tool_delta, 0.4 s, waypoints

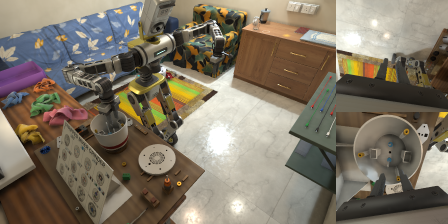R -306 691 732, 0 100 0, 42 0 91, 38. L 312 718 1227, 0 100 0, -68 0 -73, 23. Base. Camera 927, -2 67 75, 100 3 0

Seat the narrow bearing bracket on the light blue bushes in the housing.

R600493493500500517500 L500500500
